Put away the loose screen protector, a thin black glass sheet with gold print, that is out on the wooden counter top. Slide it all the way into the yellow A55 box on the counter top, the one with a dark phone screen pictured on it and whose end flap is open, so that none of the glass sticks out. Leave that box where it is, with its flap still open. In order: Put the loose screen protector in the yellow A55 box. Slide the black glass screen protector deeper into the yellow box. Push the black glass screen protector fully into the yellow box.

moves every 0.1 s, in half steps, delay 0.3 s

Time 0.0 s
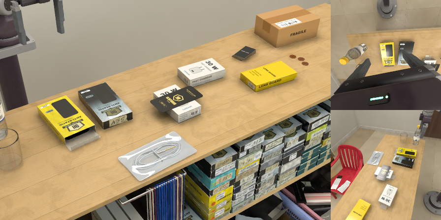C537 R413652541500599488572508569110e357576576

hold
R508500500499502497500
R521500498497506495500
R545502497495514490500
R570504497493522483500
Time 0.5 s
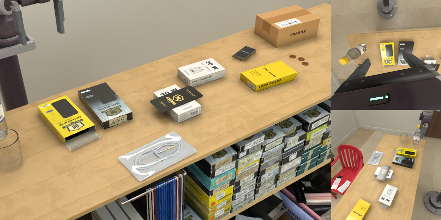C537 R413652541500599488572508569110e357576576

R597506497491528474500
R616506497492534466500
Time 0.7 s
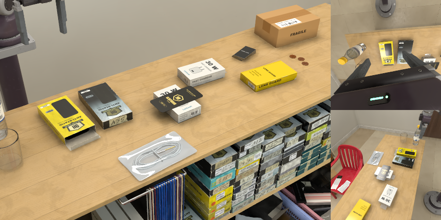C537 R417652540503599486575507565110e359576575

R630512499496538461500
R632518500501540458500
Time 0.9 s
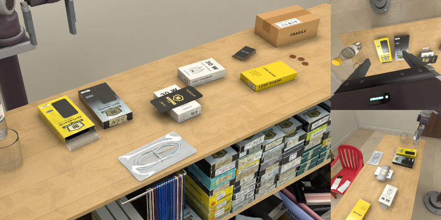C537 R423653540507599484580504560110e361576575

R632524501508540454500
R629530503515540452500
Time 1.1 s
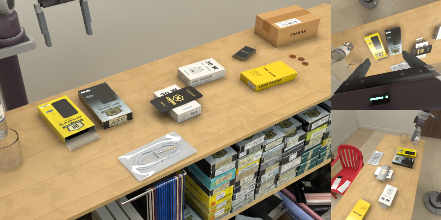C537 R438654540518596479588493546110e368577573

R626536506523540453500
R623540507531538455500
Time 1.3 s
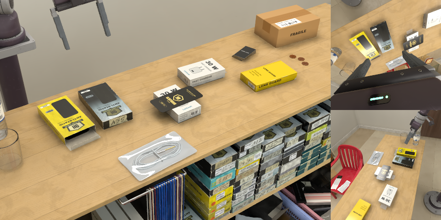C537 R451656540529593478592480534110e373579571

R615542509537536457500
R610544509542534461500
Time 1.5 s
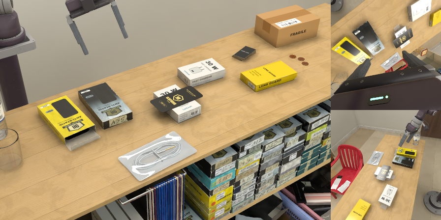C537 R464660540540589480591463518110e379581568

R604546510549532465500
R596546509553528471500
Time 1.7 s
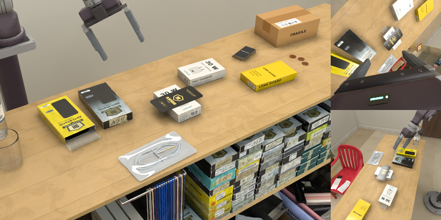C537 R476664541550585485586450502110e385585565

R587548509558526476500
R583548509560524481500
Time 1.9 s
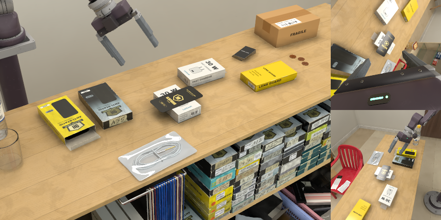C537 R486669542558581493579441484110e391590560

R577550509562522490500
R572552510564520497500
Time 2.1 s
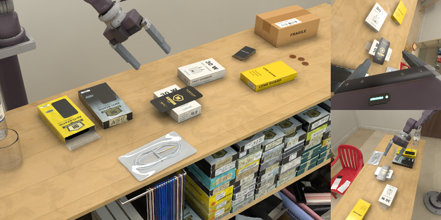C537 R495673543565576502572440465110e395598554

R565554512564520503500
R561558513564520510500
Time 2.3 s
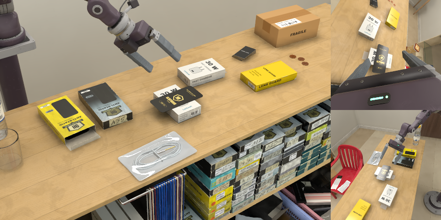C537 R503678544568572513567447448110e399609547

R553556512558518514500
R544554512550516516500
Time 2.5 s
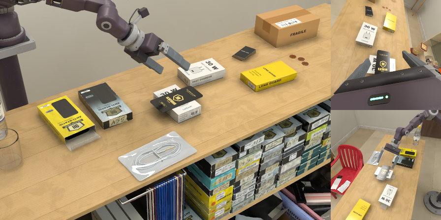C537 R510684545568569524563461433110e405622543

R531542510535512515500
R521530507524510512500
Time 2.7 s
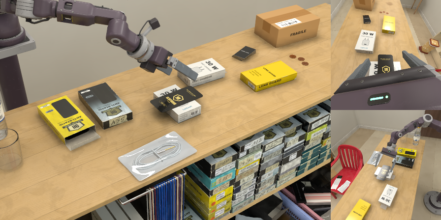C537 R515689547567566534560479423110e412634543

R511516504513506506500
hold
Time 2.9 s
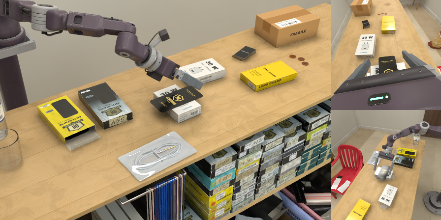C537 R518694548564565541558493419110e419642547

R502502501502500501500
hold
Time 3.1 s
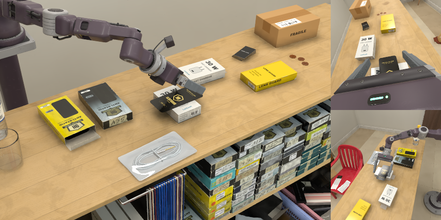C537 R520696548564564543556499417110e423645551

hold
hold
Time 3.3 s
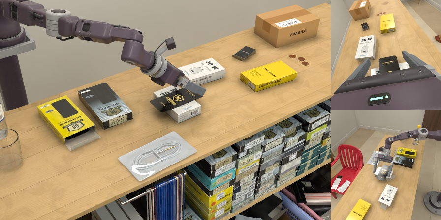C537 R520696548564564543556500417110e423646551

R502508501500502500476
R504518501
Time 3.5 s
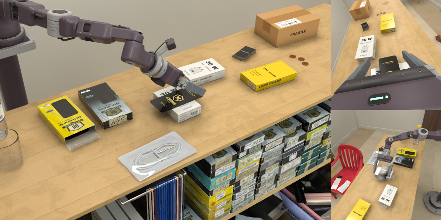C537 R520696548563564543556500417110e424646552

R509530505
R513538506
R511536505
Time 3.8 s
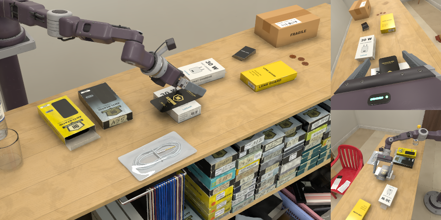C537 R520697549564564543555500417110e424647551

R508528502
R504514501
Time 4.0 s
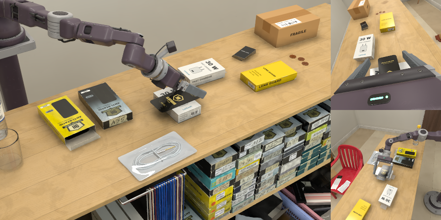C537 R521699549564564543555500417107e424648552

hold
hold
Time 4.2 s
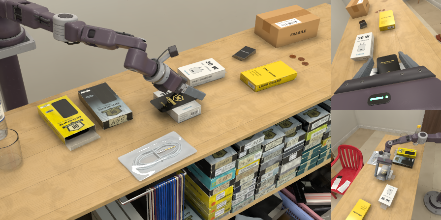C537 R522704550564564543555501417086e428652556

R501502498500500500477
hold
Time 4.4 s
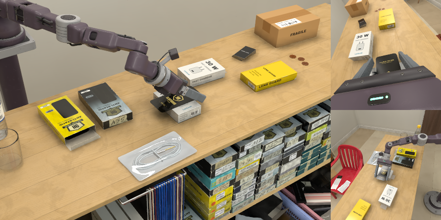C537 R522705550564564543555500417086e428653557

R500500500
hold
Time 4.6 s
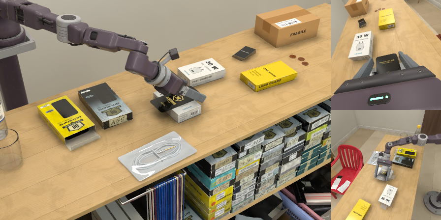C537 R522705550564564543555500417086e429653557

hold
hold
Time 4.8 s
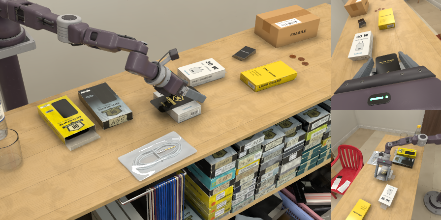C537 R522705550564564543555500417076e429653557

hold
hold
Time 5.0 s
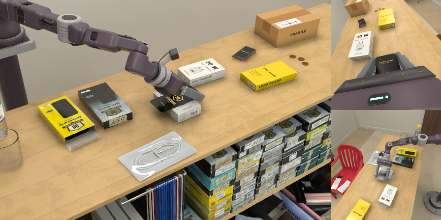C537 R522705550564564543555500417072e429653557

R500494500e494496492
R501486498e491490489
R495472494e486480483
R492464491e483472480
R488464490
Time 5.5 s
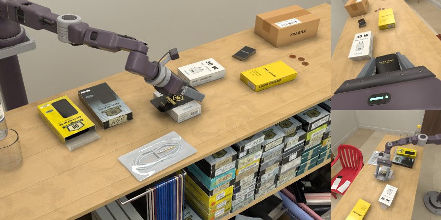C537 R522704550564564543555500417072e428652556

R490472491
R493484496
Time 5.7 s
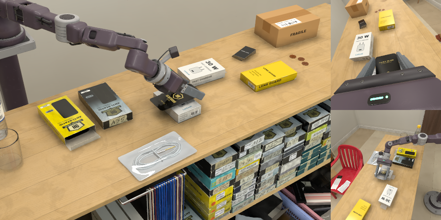C537 R522701549564564542555500417073e427650554

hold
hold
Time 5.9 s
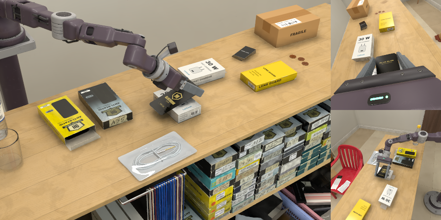C537 R521698548564564542555500417073e425648553

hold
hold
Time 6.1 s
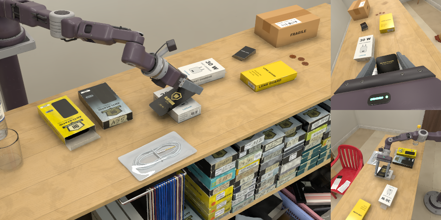C537 R520697548564564543555500417073e424647552

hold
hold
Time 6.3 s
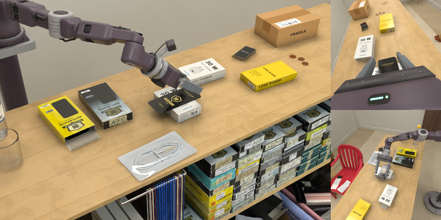C537 R520697548564564543555500417073e424647552

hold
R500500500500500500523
